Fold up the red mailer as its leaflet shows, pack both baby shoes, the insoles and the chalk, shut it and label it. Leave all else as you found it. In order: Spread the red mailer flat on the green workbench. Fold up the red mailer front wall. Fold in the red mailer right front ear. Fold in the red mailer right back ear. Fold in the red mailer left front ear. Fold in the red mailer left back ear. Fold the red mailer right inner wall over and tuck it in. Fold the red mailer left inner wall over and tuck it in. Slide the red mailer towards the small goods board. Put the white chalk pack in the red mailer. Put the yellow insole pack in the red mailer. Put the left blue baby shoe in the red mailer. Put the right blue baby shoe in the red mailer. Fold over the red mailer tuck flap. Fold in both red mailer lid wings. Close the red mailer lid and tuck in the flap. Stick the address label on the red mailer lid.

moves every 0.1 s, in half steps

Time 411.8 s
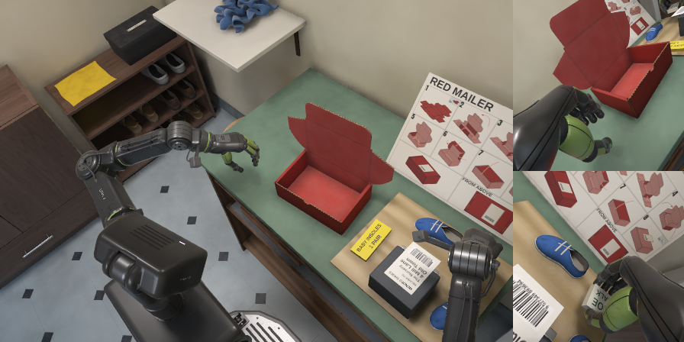C553 R586738348507600495560500580035t515523624i521573625m504573625r487573622l473571609e542711263 L455727428528596493407526473032t515477625i521430625m504430625r488429621l473427609e346708424

hold
hold
R501498499
hold
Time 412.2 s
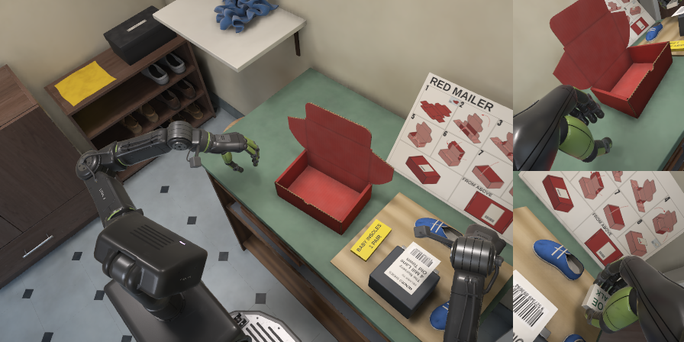C553 R586733348507600495560500580035t515523624i521573625m504573625r487573622l473571609e542710264 L455727428528596493407526473032t515477625i521430625m504430625r488429621l473427609e346708424

R497492500500498500500
R487466505500492500500
R475440512500484500500
R461454522501474499500
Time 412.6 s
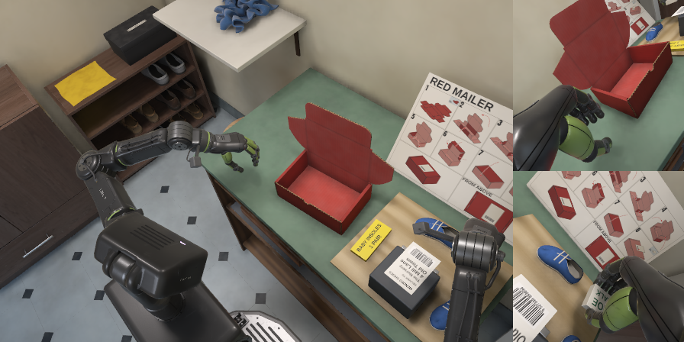C553 R584728349507600495557500582035t515523624i521573625m504573625r487573622l473571609e542708266 L455727428528596493407526473032t515477625i521430625m504430625r488429621l473427609e346708424

R452484529501468499500
R448500531500464500500
R446500532500464500500
R446500532500464500500e502500515
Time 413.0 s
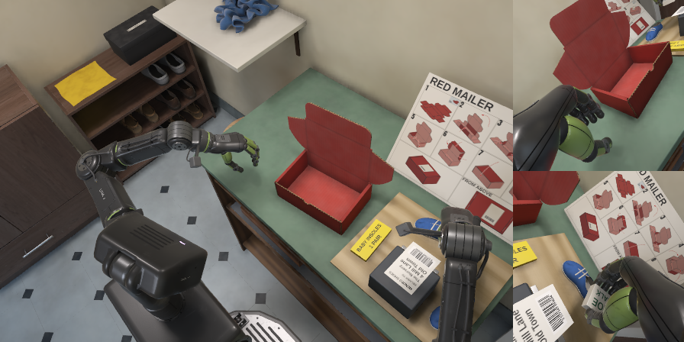C553 R573725356508600497532500595035t515523624i521573625m504573625r487573622l473571609e542709269 L455727428528596493407526473032t515477625i521430625m504430625r488429621l473427609e346708424

R446502532500462500500e502498518
R446500532500464500500
R446500532500464500500
R446502532500464500500
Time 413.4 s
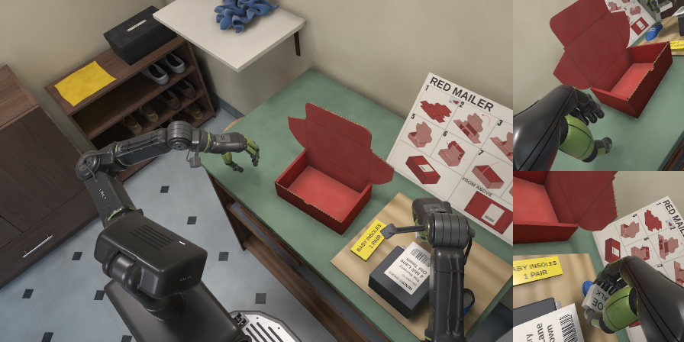C553 R561725364509600499504500600035t515523624i521573625m504573625r487573622l473571609e543709274 L455727428528596493407526473032t515477625i521430625m504430625r488429621l473427609e346709424

R448502534500464500500
R448502534501464501500
R445502534501464501500
R442502537500464500500
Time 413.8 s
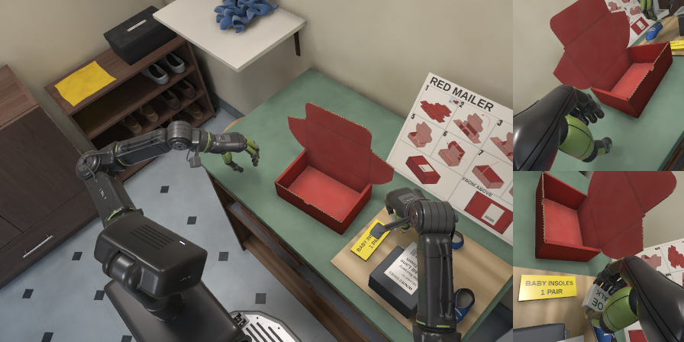C553 R549726372508600502476500597035t515523624i521573625m504573625r487573622l473571609e543711281 L455727428528596493407526473032t515477624i521430625m504430625r488429621l473427609e346709424

R440502542500464500500
R434504548500464500500
R429504554500464500500e489496563
R426506560500464500500
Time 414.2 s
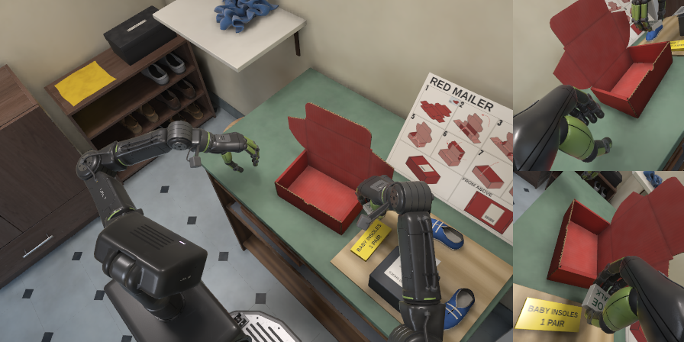C553 R535728383508600504450500587035t515523624i521573625m504573625r487573622l473571609e541711294 L455727428528596493407526473032t515477625i521430625m504430625r488429621l473427609e346709424

R424506563501464501500
R422506564501466501500
R426510563501468499500
R448532548501476499500
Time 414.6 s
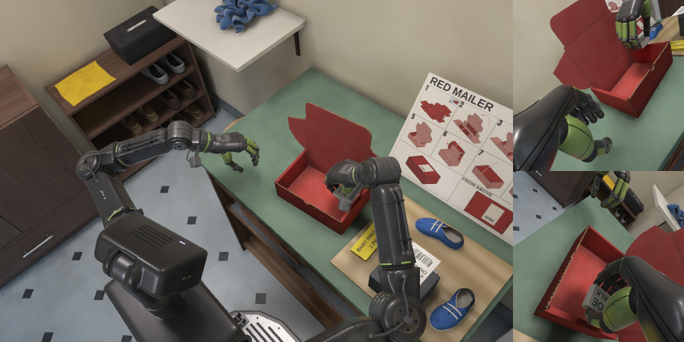C553 R518730398506600506429500570035t515523624i521573625m504573625r487573622l473571609e535711311 L455727428528596493407526473032t515477625i521430625m504430625r488429621l473427609e346709424

R474558531501486501500
R494574516501494501500e493536505
R502578507
R503568500
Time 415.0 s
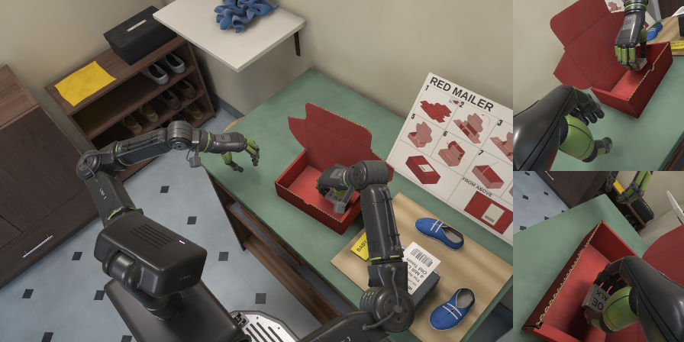C553 R515745403505600506424500565035t515523624i521573625m504573625r487573622l473571609e532718314 L455727428528596493407526473032t515477625i521430625m504430625r488429621l473427609e346709424

R500554497
R500528497
hold
hold
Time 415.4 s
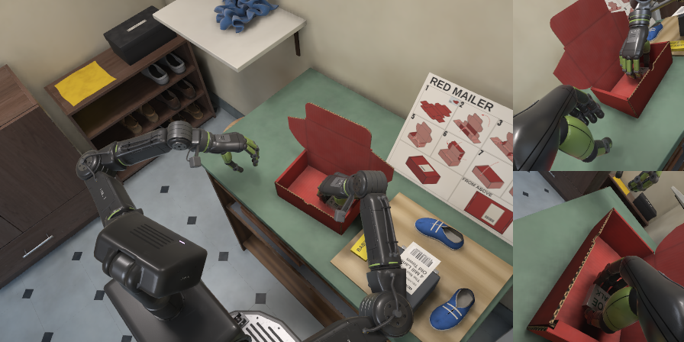C553 R515753403505600507424500566035t515523624i521573625m504573625r487573622l473571609e532723313 L455727428528596493407526473032t515477625i521430625m504430625r488429621l473427609e346708424

hold
hold
hold
R503496497
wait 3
Rt499512497i499493499m501497499
Rt499511498r501499500
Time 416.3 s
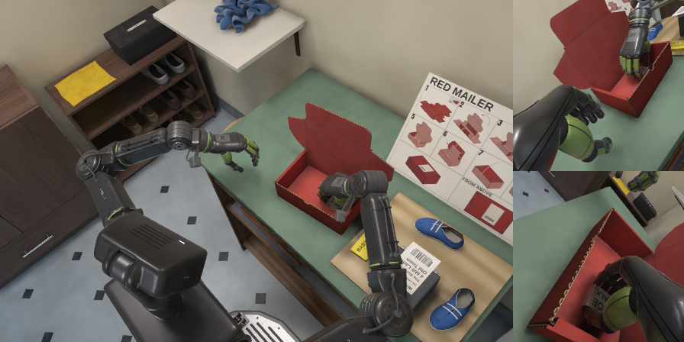C553 R515753403505600507424500566035t515523624i521573625m504573625r487573622l473571609e532722313 L455727428528596493407526473032t515477625i521430625m504430625r488429621l473427609e346708424

Rt500505499i500497500m500499500r500499500
Rt501500500i501500500m499500500r500499500
Rt501498500i501502500m499502500r500502500l500502500
Rt500497500i500503500m500503500r500504500l500504500
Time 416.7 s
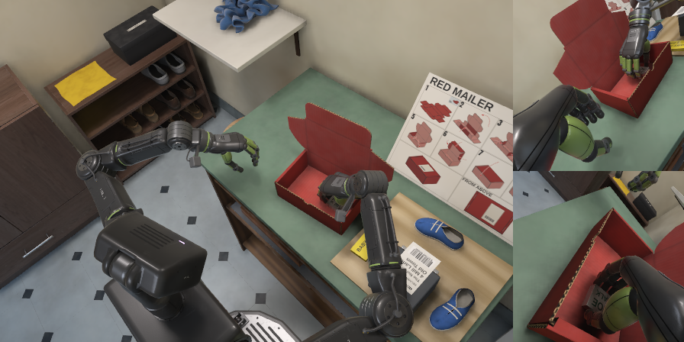C553 R515753403505600507424500566038t515521624i521575625m503574625r488573622l473571609e532722313 L455727428528596493407526473032t515477625i521430625m504430625r488429621l473427609e346708424

Ri500503500m500503500
Rt500497500i500501500m500501500l500503500
Ri500499500l500505500
hold
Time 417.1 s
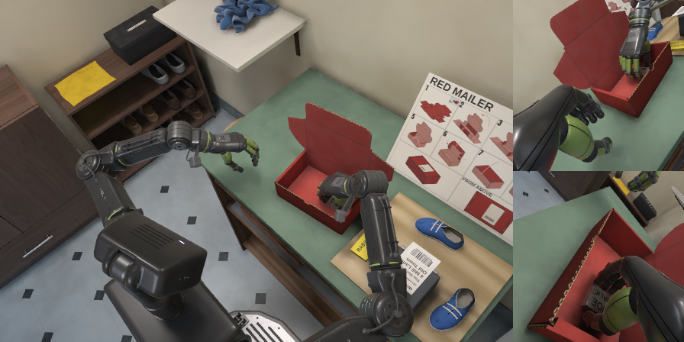C553 R515753403505600507424500566043t515518624i521577625m503577625r487577622l473576609e532722313 L455727428528596493407526473032t515477625i521430625m504430625r488429621l473427609e346708424

Rt500497500i500502500m501502500r500502500l500505500
Rt500497500
hold
hold
